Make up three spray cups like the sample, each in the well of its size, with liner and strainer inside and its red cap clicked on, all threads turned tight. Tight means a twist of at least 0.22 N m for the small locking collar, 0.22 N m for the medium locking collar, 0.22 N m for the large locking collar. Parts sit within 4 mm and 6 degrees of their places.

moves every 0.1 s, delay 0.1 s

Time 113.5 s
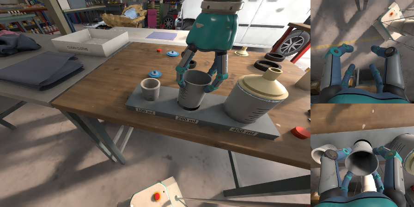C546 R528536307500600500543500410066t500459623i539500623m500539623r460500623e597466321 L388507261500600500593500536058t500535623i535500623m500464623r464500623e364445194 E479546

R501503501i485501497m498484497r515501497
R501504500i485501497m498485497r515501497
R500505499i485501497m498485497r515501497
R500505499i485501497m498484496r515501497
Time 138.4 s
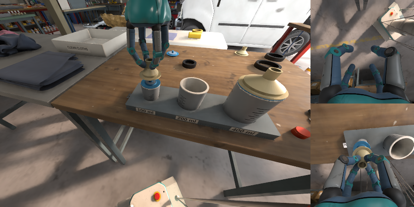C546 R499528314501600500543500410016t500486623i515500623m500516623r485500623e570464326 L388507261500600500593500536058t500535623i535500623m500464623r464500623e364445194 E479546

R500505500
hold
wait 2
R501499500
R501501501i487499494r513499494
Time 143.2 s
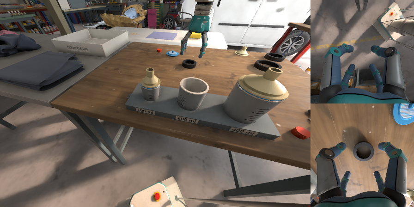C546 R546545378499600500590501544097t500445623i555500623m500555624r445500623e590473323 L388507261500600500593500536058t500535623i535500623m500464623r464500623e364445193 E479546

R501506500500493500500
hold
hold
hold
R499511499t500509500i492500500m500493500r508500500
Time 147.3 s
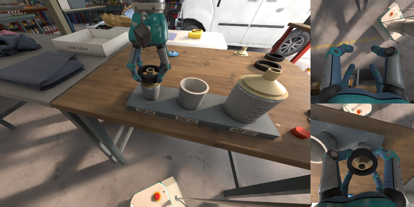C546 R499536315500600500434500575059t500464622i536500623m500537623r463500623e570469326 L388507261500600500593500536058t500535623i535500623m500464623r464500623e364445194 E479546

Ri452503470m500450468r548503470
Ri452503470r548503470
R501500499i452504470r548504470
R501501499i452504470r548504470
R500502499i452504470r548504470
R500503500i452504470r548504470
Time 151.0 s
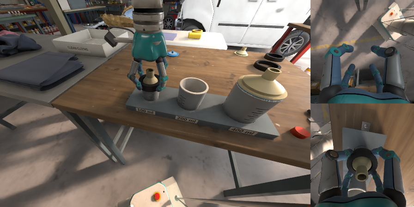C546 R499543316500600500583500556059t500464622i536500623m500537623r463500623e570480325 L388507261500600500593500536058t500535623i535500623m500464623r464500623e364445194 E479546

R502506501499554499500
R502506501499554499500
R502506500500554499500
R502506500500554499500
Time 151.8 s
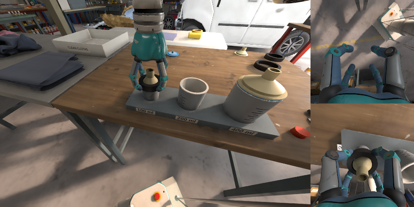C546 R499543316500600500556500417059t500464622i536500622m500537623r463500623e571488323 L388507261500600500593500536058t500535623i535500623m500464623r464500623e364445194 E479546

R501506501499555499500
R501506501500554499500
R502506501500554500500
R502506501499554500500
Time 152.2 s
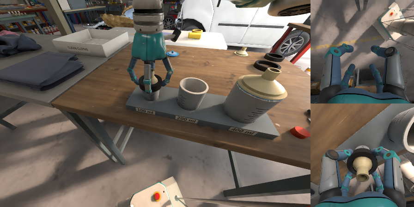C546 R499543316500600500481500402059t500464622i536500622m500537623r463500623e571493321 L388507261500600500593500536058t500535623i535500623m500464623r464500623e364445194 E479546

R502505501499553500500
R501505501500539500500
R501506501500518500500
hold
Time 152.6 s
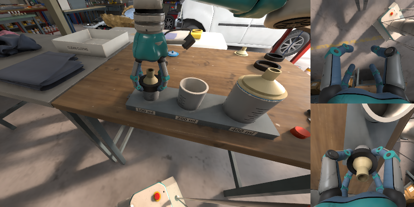C546 R499543315500600500427499431059t500464622i536500622m500537623r463500623e571498319 L388507261500600500593500536058t500535623i535500623m500464623r464500623e364445194 E479546

hold
R501502501t500522492i465500485m500464485r535500485
R502499501t500505499i491500499m500490499r509500499
R501499501500500500500t500499500i501500500m500501500r499500500
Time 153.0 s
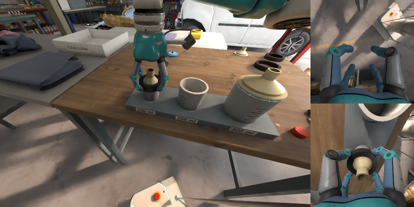C546 R499543315500600499426499432060t500464622i536500623m500537623r463500623e571498319 L388507261500600500593500536058t500535623i535500623m500464623r464500623e364445194 E479546

R501500501500496500500t500498500i502500500m500502500r498500500
R501500500500478500500t500497500i502500500m500502500r497500500
R501500500501458500500t500495500i505500500m500505500r495500500
R500499500501448500500t500495501i506500500m500505500
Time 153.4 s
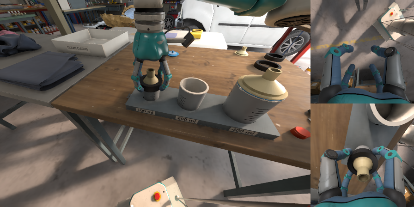C546 R499543316500600499443499418067t500461622i540500623m500541623r460500623e571497319 L388507261500600500593500536058t500535623i535500623m500464623r464500623e364445194 E479546

R500498499500446500500i504500500
R500498499500446501500
R500499499500446501500m500500499
R500499499501445500500
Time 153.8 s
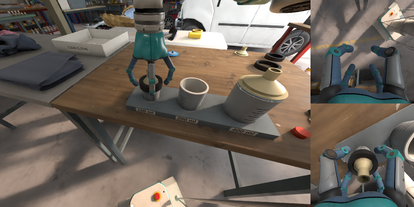C546 R499543316500600499517499402075t500456623i544500623m500545623r456500623e571492321 L388507261500600500593500536058t500535623i535500623m500464623r464500623e364445194 E479546

R500499499501445500500m500499500
R500498499500445500500
R500499499500446500500
R500499500500446501500
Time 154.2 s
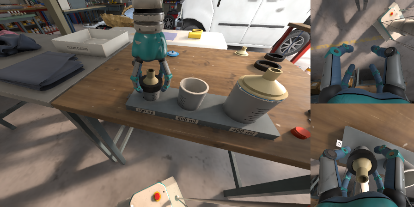C546 R499543316501600500583499444075t500456623i544500623m500544623r456500623e571487323 L388507261500600500593500536058t500535623i535500623m500464623r464500623e364445194 E479546

R500499499500446501500
R500498499501446500500
R501499499501446500500
R501498499500446500500
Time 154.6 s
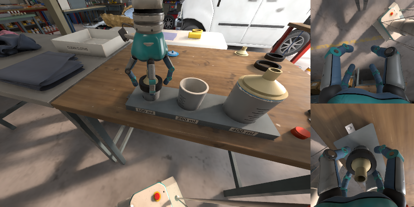C546 R499544316501600500599499511074t500456623i544500623m500544623r456500623e570483324 L388507261500600500593500536058t500535623i535500623m500464623r464500623e364445194 E479546

R500499499500446500500
R500499500500446501500
R500499500500446501500
R500498499501446500500
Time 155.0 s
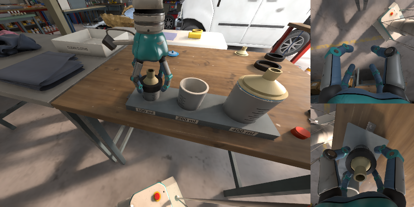C546 R499543316500600500554500584074t500456623i544500623m500544623r456500623e570479325 L388507261500600500593500536058t500535623i535500623m500464623r464500623e364445194 E479546

R500499499501446500500
R500498500500445500500
R501499500500445500500
R501499499501446500500
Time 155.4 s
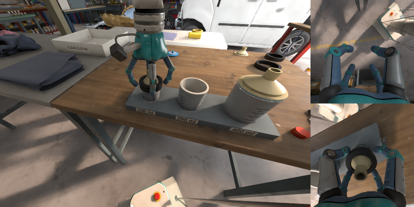C546 R499543316500600500477500597074t500456623i544500623m500544623r456500623e570476325 L388507261500600500593500536058t500535623i535500623m500464623r464500623e364445194 E479546

R500499499501446501500
R500498499500446500500
R500498499500450500500
R500499500500468500500
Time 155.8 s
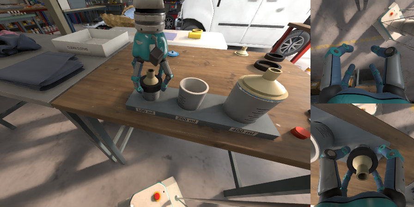C546 R499543315499600500415500552074t500456623i544500623m500544623r456500623e570474326 L388507261500600500593500536058t500535623i535500623m500464623r464500623e364445194 E479546

R501499500500488500500
hold
hold
R500498499t500504500i496500500m500496500r504500500
Rt500512500i488500500m500488500r512500500
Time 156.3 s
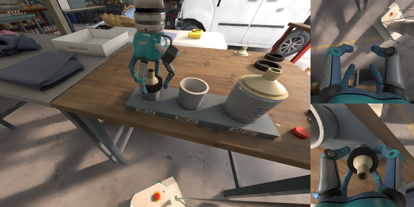C546 R499543316499600500406500535074t500456623i544500623m500544623r456500623e569473326 L388507261500600500593500536058t500535623i535500623m500464623r464500623e364445194 E479546

R500498499t500512500i488500500m500488500r512500500
Rt500505500i499500500
Rt500513496i480500494m500481494r517500495
R500501500t500526489i462500483m500463483r535500484
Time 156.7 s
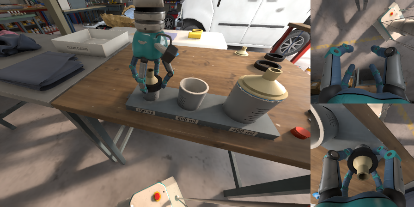C546 R499543316499600500406500535063t500462624i540500624m500538624r463500624e569473326 L388507261500600500593500536058t500535623i535500623m500464623r464500623e364445194 E479546

R500507499t500536482i451500471m500453471r545500472
R501512499500503500500i452500472m500454472
R501512500500522500500i453500473r544500474
R501512500499542500500t500534484i453500474
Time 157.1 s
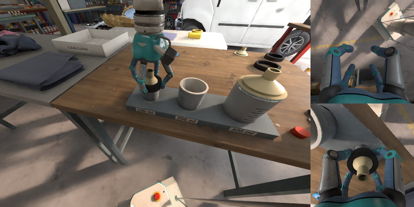C546 R499544316499600500407499536059t500463622i538500622m500536622r465500622e569473326 L388507261500600500593500536058t500535623i535500623m500464623r464500623e364445194 E479546

R501512500499553499500
R501511500499555499500
R501511500499555500500
R501511500499555500500
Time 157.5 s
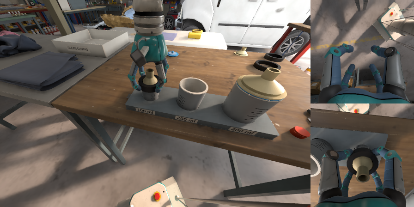C546 R499544316500600501451499587059t500463622i538500622m500536622r465500622e569476326 L388507261500600500593500536058t500535623i535500623m500464623r464500623e364445194 E479546

R501511501499555500500
R500511501499556500500
R500511501499556499500
R501511501499556499500
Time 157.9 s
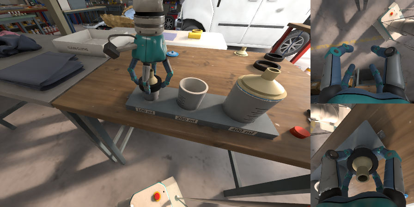C546 R499544316499600501528499596059t500463622i538500622m500536622r465500622e570479325 L388507261500600500593500536058t500535623i535500623m500464623r464500623e364445194 E479546

R501511502500555500500
R501511502500556500500
R501511502499556500500
R501511502499555500500
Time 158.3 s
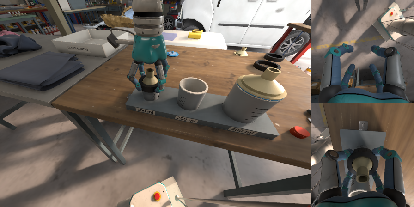C546 R499544315500600501589499546059t500463622i538500622m500536622r465500622e570483324 L388507261500600500593500536058t500535623i535500623m500464623r464500623e364445194 E479546

R502510502499555499500
R502510502499556499500
R502510502500556500500
R502510502500556500500
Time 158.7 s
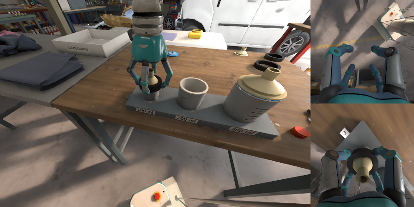C546 R499544315501600500598499479059t500463622i538500622m500536622r465500622e570488323 L388507261500600500593500536058t500535623i535500623m500464623r464500623e364445194 E479546

R503510502499556499500
R503510503499555499500
R503510502500555499500e502521492
R503510502500556499500
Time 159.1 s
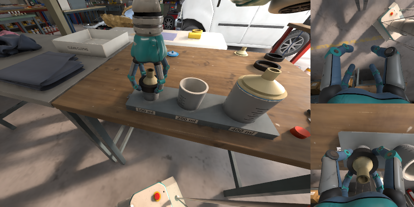C546 R498544315500600500553499415059t500464622i538500622m500536622r465500622e571493321 L388507261500600500593500536058t500535623i535500623m500464623r464500623e364445194 E479546

R503510502499556500500
R503510502499556500500
R503510501499556499500
R503510501499552499500
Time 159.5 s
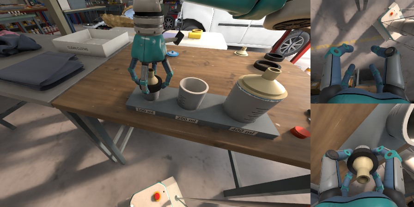C546 R498544316499600499467499406059t500464622i538500622m500536622r465500622e571499319 L388507261500600500593500536058t500535623i535500623m500464623r464500623e364445194 E479546

R503510501500534499500
hold
hold
hold
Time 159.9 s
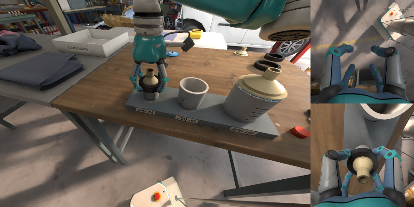C546 R498544316499600500426500433059t500464622i538500622m500536622r465500622e570503317 L388507261500600500593500536058t500535623i535500623m500464623r464500623e364445194 E479546

R503504501t500518494i473500491m500474491r526500491
R503499501t500499500i499500500m500499500r501500500
R503498501t500498500i501500500m500501500r499500500
R503498500500497500500t500498500i502500500m500502500r498500500
R502499500500479500500t500497500i502500500m500502500r497500500e503484507
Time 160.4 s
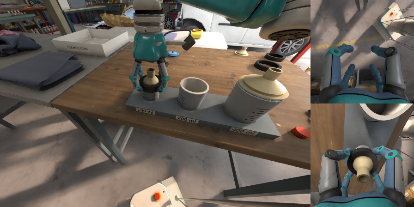C546 R499544315500600499426499433064t500461622i540500622m500539622r463500622e571503316 L388507261500600500593500536058t500535623i535500623m500464623r464500623e364445193 E479546

R500499500501459500500t500495500i504500500m500505500r494500500
R500499500501450500500t500496501i504500501m500505501r494500501
R500499499500448500500m500505501
R500498499500447500500t500499501i501500501m500502501
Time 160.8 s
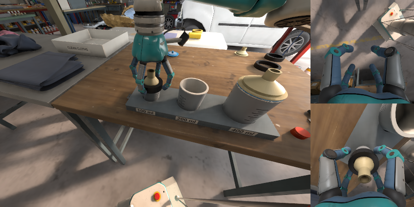C546 R499544315500600500467500406073t500457622i543500622m500543623r458500623e571497319 L388507261500600500593500536058t500535623i535500623m500464623r464500623e364445194 E479546

R500499499500447501500m500500501
R500499499500447501500m500499500
R500499499501447500500
R500498500501447500500
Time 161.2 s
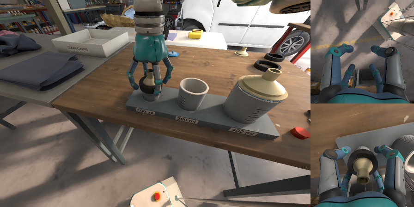C546 R499544315500600499542499409075t500456623i544500623m500545624r456500623e571491321 L388507261500600500593500536058t500535623i535500623m500464623r464500623e364445194 E479546

R500499499500448500500
R500499499500447500500
R501499499500447501500
R501498500500447501500
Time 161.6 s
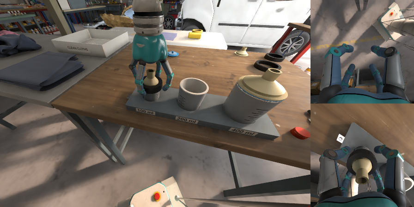C546 R499544315501600500594499465075t500456623i544500623m500544623r456500623e571487323 L388507261500600500593500536058t500535623i535500623m500464623r464500623e364445194 E479546

R500499500501447500500
R500499499501447500500
R500499499500447500500
R500498499500447500500
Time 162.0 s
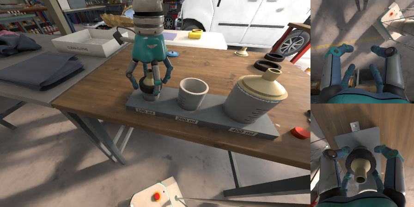C546 R499544316501600501591499541075t500456623i544500623m500544623r456500623e570483324 L388507261500600500593500536058t500535623i535500623m500464623r464500623e364445194 E479546

R500498499500448500500
R501499499500448501500
R500499500500447501500
R501499500501447500500
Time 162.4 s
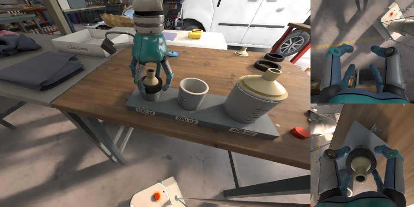C546 R499544315500600500537500593075t500456623i544500623m500544623r456500623e570479325 L388507261500600500593500536058t500535623i535500623m500464623r464500623e364445194 E479546

R500499499501451500500
R500499499500468500500
hold
hold
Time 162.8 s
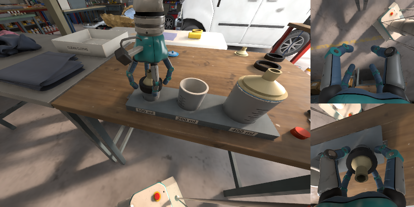C546 R499544315500600500472500596075t500456623i544500623m500544623r456500623e570477325 L388507261500600500593500536058t500535623i535500623m500464623r464500623e364445194 E479546

hold
R500498499t500508500i492500500m500492500r508500500
R500497499t500512500i488500500m500488500r512500500
Rt500512500i488500500m500488500r512500500
Rt500506498i492500498m500492498r508500498
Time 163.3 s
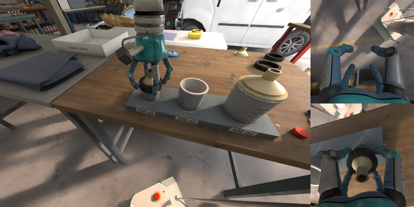C546 R499544315500600500471500596064t500461624i539500623m500539623r461500624e570476325 L388507261500600500593500536058t500535623i535500623m500464623r464500623e364445194 E479546

R501499500t500520493i472500490m500472490r527500490
R501502500t500532485i456500476m500456476r543500476
R500511499t500536482i453500471m500453471r547500471
R500518500501503500500i453500473m500454473r546500473
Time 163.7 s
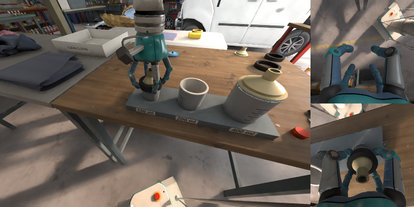C546 R499544315500600500471500596060t500463623i537500623m500537623r463500623e570477325 L388507261500600500593500536058t500535623i535500623m500464623r464500623e364445194 E479546

R501518501500521500500t500535483i454500473
R501518501499541500500r545500474
R501517501498551499500
R502517501498554499500
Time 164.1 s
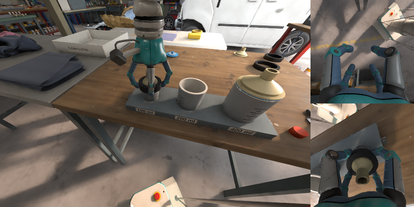C546 R498546316499600501491499600059t500464622i537500622m500536622r464500622e570479326 L388507261500600500593500536058t500535623i535500623m500464623r464500623e364445194 E479546

R502517501499554500500
R502517501499554500500
R502517501499554499500
R502517502499555499500
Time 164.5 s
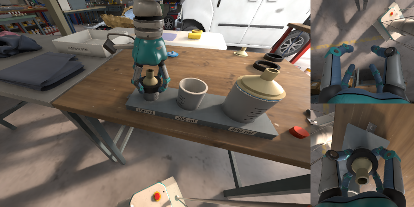C546 R499546316499600502562499578059t500464622i536500622m500536622r464500621e570483325 L388507261500600500593500536058t500535623i535500623m500464623r464500623e364445194 E479546

R502517502499555500500
R502516502499555500500
R502516502498554500500
R502516502499554500500
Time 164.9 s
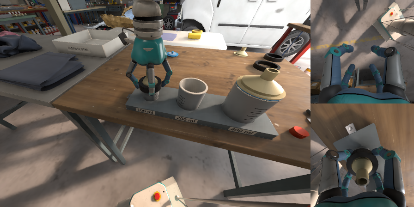C546 R498546316500600501600500502059t500464622i536500622m500536621r464500621e570487324 L388507261500600500593500536058t500535623i535500623m500464623r464500623e364445194 E479546

R502516502499554499500
R502516502499554499500
R502516502499554500500
R503516502499554500500
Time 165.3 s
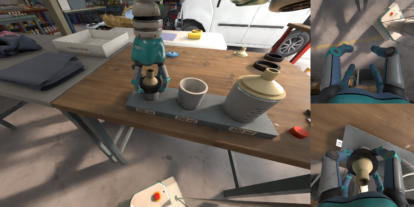C546 R498546316501600500573500431059t500464622i536500622m500537621r464500621e570492322 L388507261500600500593500536058t500535623i535500623m500464623r464500623e364445194 E479546

R503516502499554499500
R503516502499555499500
R503516502499555499500
R503516502499555499500
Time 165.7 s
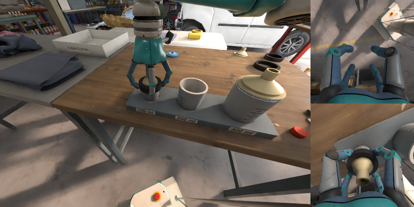C546 R498546316500600500504500400059t500464622i536500622m500536621r464500622e571497320 L388507261500600500593500536058t500535623i535500623m500464623r464500623e364445194 E479546

R503516502499556499500
R503516501499552499500e502525487
R504516502500534499500
hold
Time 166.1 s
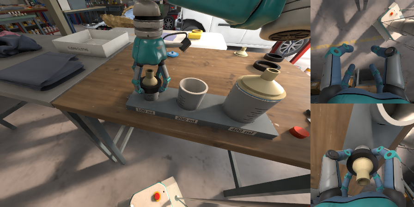C546 R498546316499600500434499425059t500464622i537500622m500537621r464500622e570504317 L388507261500600500593500536058t500535623i535500623m500464623r464500623e364445194 E479546

R503516501499504499500
hold
R503514501t500527490i463500484m500463484r537500484
R503506501500502499500t500510498i486500497m500486497r514500497
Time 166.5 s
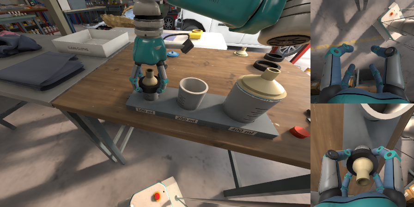C546 R498545316499600500427499432059t500464622i537500622m500536621r464500621e570505316 L388507261500600500593500536058t500535623i535500623m500464623r464500623e364445194 E479546

R503497501t500499500i500500501m500500501r500500501e503494504
R503495501t500498500i501500500m500501500r499500500e503489506
Rt500497500i502500500m500502500r498500500e502490505
R501496500t500497500i503500500m500503500r497500500
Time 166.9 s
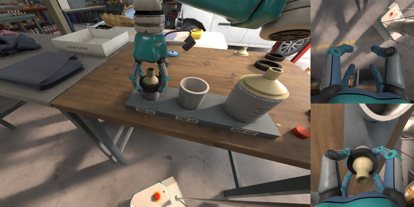C546 R499544315500600499426499433064t500462622i539500623m500539622r462500623e571502317 L388507261500600500593500536058t500535623i535500623m500464623r464500623e364445193 E479546

R500493499t500491500i508500500m500508500r491500500
R501484500t500493501m500508501e500487506
R504474501500499500500e503476510
R514461505500498500500r497500500e513462514
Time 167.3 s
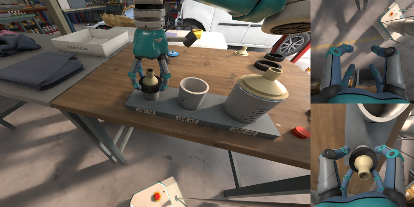C546 R499541316500600500425500433077t500454623i545500623m500545622r455500623e571499318 L388507261500600500593500536058t500535623i535500623m500464623r464500623e364445193 E479546

R526455510500498500500t500499500m500501500e526450515
R542464517i501500501e543456508
R554481522500499500500e555475496
R559496524500498500500e558489487
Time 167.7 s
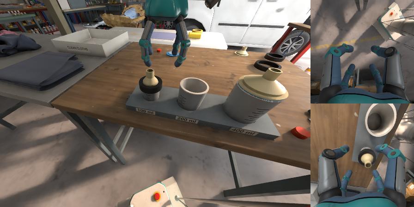C546 R510525320500600500427500432082t500453623i548500623m500548623r453500623e582481323 L388507261500600500593500536058t500535623i535500623m500464623r464500623e364445194 E479546

R560505525e556492482
R560511525500499499500e551492479
R558513524500499499500
R551513522500498500500
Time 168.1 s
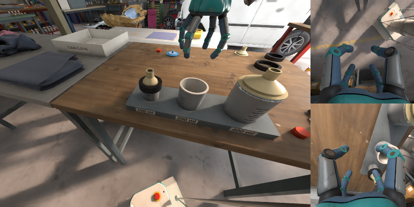C546 R535526331500600499428500430082t500452623i548500623m500548623r452500623e606476316 L388507261500600500593500536058t500535623i535500623m500464623r464500623e364445194 E479546

R542513518
R530512513501499499500
R519510508501499499500
R509505503
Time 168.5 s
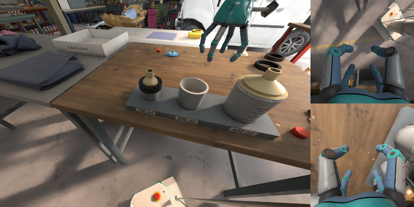C546 R553532339500600499430500429082t500452623i548500623m500548623r452500623e619474308 L388507261500600500593500536058t500535623i535500623m500464623r464500623e364445194 E479546

R503501500
hold
hold
B502500503
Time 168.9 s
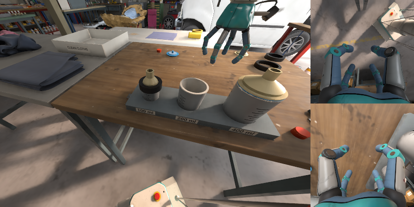C546 R556534340501600500430500428082t500452623i548500623m500548623r452500623e620474307 L388507261500600500593500536058t500535623i535500623m500464623r464500623e364445194 E479546

B506500513
B513500528
B520501544
R498500502 L498500500 B526502556
